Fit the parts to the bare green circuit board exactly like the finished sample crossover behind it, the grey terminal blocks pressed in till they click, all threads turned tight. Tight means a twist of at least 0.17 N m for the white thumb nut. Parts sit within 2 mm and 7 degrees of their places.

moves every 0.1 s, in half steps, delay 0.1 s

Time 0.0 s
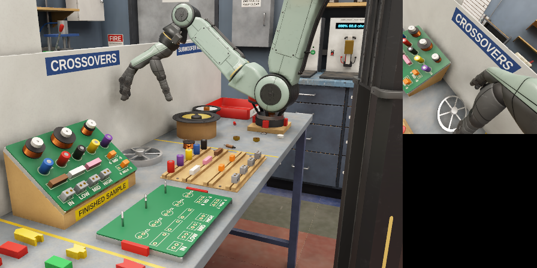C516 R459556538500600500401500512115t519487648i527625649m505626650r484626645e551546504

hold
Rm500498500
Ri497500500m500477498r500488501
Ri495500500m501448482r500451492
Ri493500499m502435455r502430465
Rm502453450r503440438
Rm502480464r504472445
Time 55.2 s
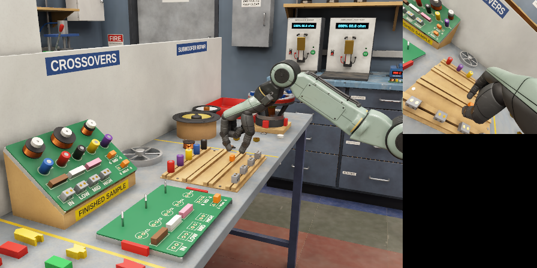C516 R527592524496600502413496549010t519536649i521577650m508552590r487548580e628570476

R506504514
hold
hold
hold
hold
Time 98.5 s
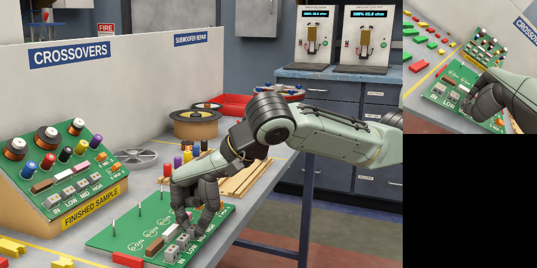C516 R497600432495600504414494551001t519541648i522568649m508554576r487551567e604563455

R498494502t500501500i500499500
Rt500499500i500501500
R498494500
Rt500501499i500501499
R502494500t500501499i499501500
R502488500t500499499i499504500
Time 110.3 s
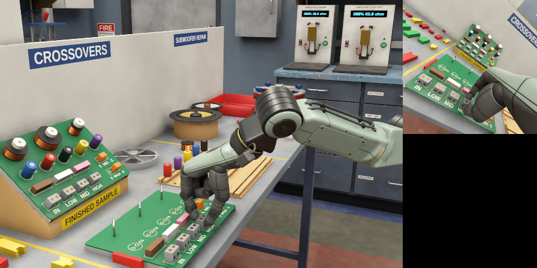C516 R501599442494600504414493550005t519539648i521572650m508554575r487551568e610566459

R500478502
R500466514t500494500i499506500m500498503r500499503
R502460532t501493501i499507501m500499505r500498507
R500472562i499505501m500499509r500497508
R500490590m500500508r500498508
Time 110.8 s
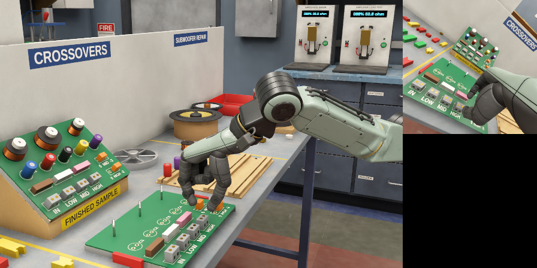C516 R501592445494600504414493550013t519534648i521578649m508553578r487550571e609566460

R498498606m500500504
R498500610m500500503r500500503
R500500610m499500503
R500500608500500500500r500500501
R498500610m500500503
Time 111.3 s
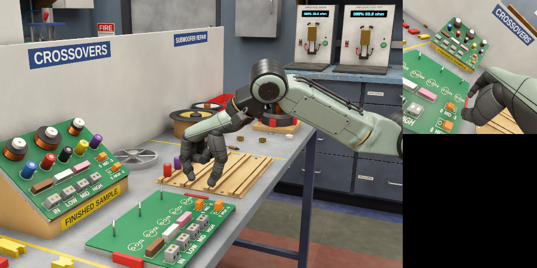C516 R501591473494600503414493550017t519531648i520581650m508552587r487548579e612567468

R498500610m500500502
R498498610
R498498610502500500500
R500498610
R500500610500500498500
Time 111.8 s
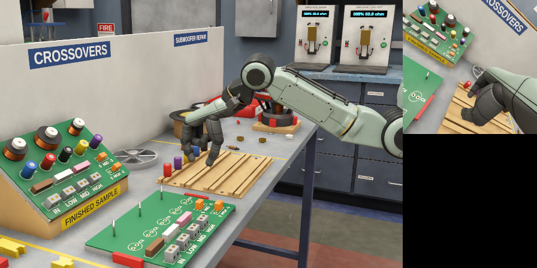C516 R500590503495600503414494550017t519531648i520581650m508552589r487548579e611567476

R498498610
R498498608
R498500602
R500502590
R500502564
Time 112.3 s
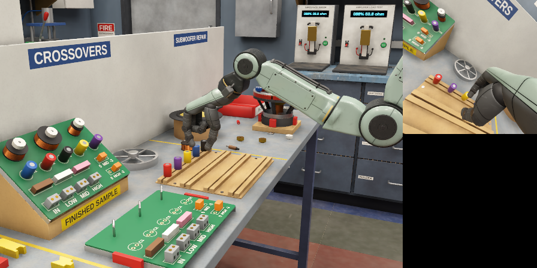C516 R500590531496600502413495550017t519531648i520581650m508552589r487548579e604563487

R500502540
R500502518
hold
hold
hold
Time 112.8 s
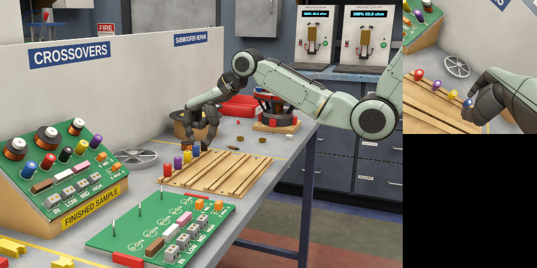C516 R500591544496600503413495550017t519531648i520581650m508552589r487548579e602562491

hold
R496504512500498500500
R490510524
R486522530
R486534528
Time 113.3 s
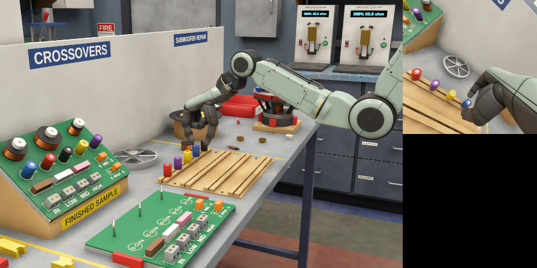C516 R499592545496600503413495549017t519531648i520581650m508552589r487548579e601561493

R492534518
R498528506
R502516500
R502506498
R500500500
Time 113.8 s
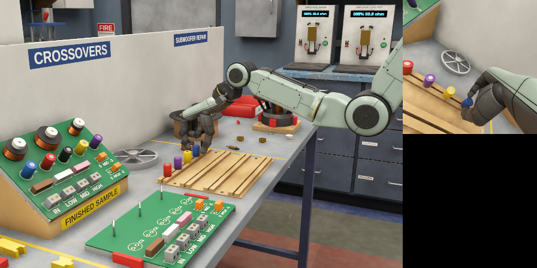C516 R497600550496600503413495549017t519531648i520581650m508552589r487548579e600560494

hold
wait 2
Rt500502500i500497500
Rt500506500i500494500
Rt500509500i501491500
Rt500510500i501495500
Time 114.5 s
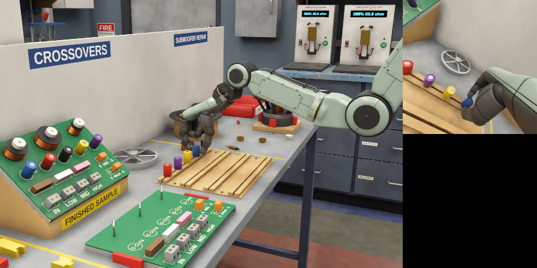C516 R497600550496600503413495549013t520533648i520579650m508552589r487548579e600560494

Rt500499500i501495500
Rt500502499i500495499
Rt501508497i501489496m500500496r500500497
Rt502515495i502487495r500500496
R500492500t502515496m500500496
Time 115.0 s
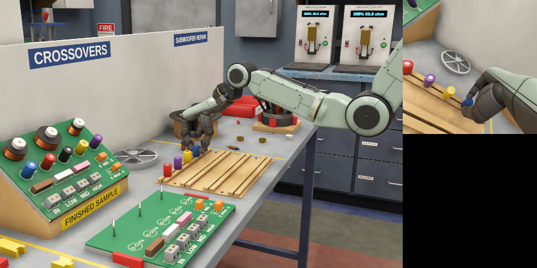C516 R497600550496600503413495549007t519536648i521573650m508552589r487548579e600560494

R500480500t502515496i502487496m500500496r500500496
R500460498m500500496
R500438494m500500496r500500497
R494438478m500500496r500501497
R488460450
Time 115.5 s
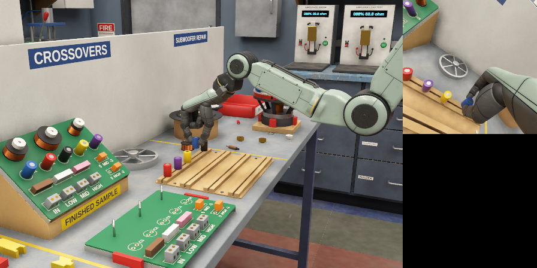C516 R497593550495600503413494549006t520537648i521573650m508553582r487548573e599560495

R484484422m500500497r500501497
R480494402m500500497r500501497
R478498394
R478500394498502500500m500501498r500501498
R478502394
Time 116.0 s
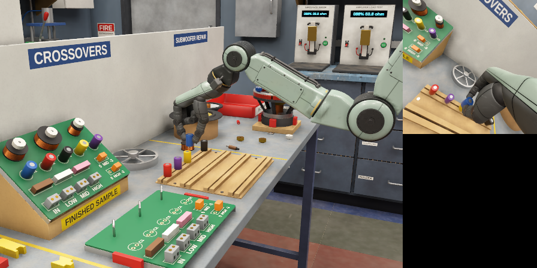C516 R492585528495600503413494549006t520537648i521573650m508553577r487550568e598561486

R478502394r500502499
R478500394500500500500
R478498394
R478498394
R478500394
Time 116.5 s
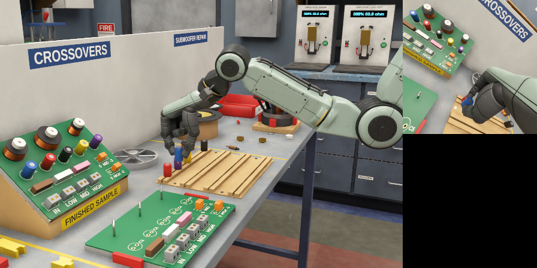C516 R487586501495600503414494550007t520537648i521573650m508554576r487552567e597562476

R478500394498500500500
R478500394
R478500396
R478500394500502500500
R478500394
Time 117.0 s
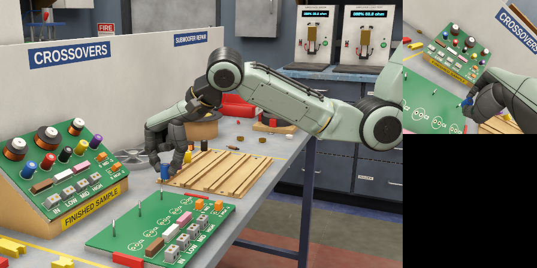C516 R480586469495600503414495551007t520537648i521573650m508554576r487552567e592559465

R478500394
R478500396
R478500396498500500500
R480500398
R480504404
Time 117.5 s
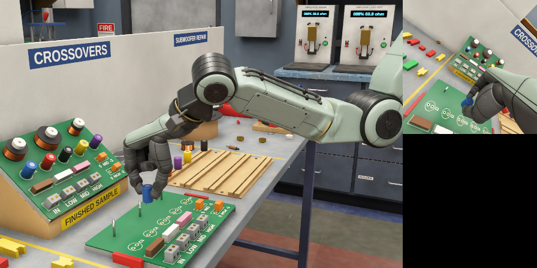C516 R474586440496600503415495552007t520537648i521573650m508554576r487552567e584553452

R484518426
R492540456
R498548482
R500540498
R500526502
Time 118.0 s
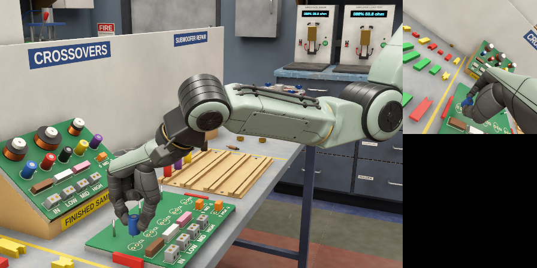C516 R471593423496600503415495552007t520537648i521573650m508554576r487552567e579547444

hold
R500502500500502500500
hold
hold
hold
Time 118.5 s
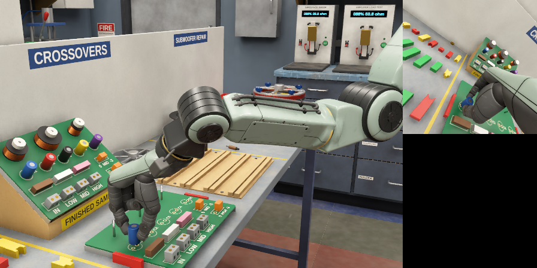C516 R471597423496600503415495552007t520537648i521573650m508554576r487552567e579547444

hold
R502500502
R500504502
R500508502
R500508500
R500510500
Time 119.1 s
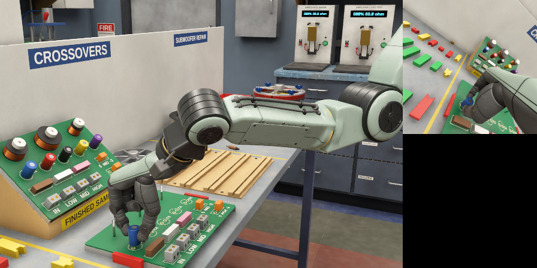C516 R471598423496600503415495552007t520537648i521573650m508554576r487552567e580548444

R500508500
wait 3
Rt501507498i501493498
R500498500t501500500i500499500
Rt500499500i500501500
R500496500
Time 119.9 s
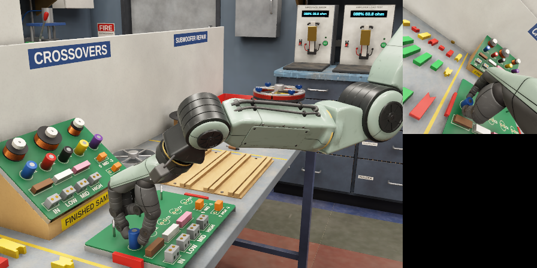C516 R471599423496600503415495552008t520537648i521573650m508554576r487552567e580548444

Rt500499500i500501500
R502496500i500501500
R502488500t500497500i500503500
R500478502t500499500i500501500
R500460506t500497500i499504500m500500502r500499502
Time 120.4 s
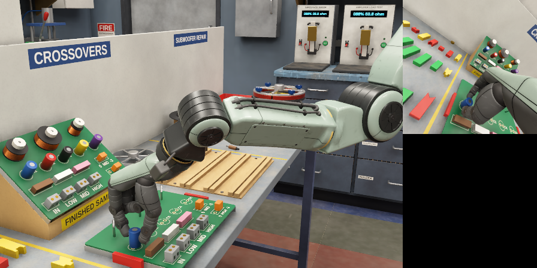C516 R471598423496600503415495552011t520535648i521575650m508554576r487552567e580548444

R502448516i499504500m500497505r500497507
R506460542500498500500m500499508r500497508
R510484568m500500505r500498508
R512498590i500501500m500500503r500499506
R514502602m500500503
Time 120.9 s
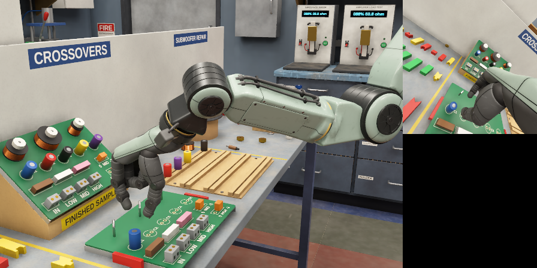C516 R472588429495600503414495552015t519532648i520581650m508552582r487549574e581550449

R516504606502498500500r500500502
R516504604m500500503r500500501
R514504604m500500503
R514504606500498500500
R514504606m500500503
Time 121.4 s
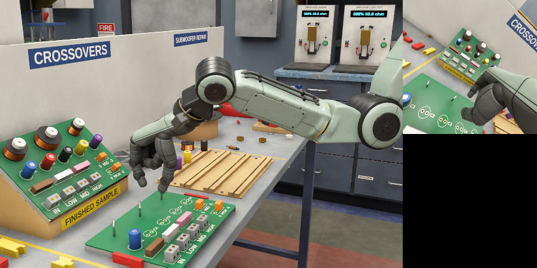C516 R476589460495600503414494551016t519532648i520581650m508552587r487548579e588557462

R514502604m500501502
R514502604
R514502604500498500500
R514504596
R512506584
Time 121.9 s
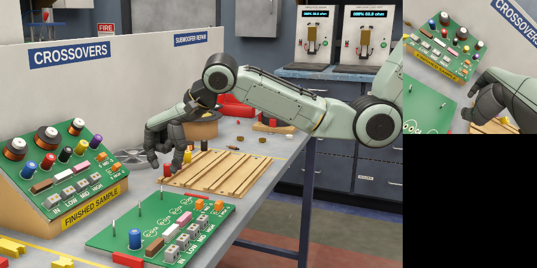C516 R479590489496600502413495549016t519532648i520581650m508553589r487548579e593560473

R510506562
R506504536
R502500516
hold
hold
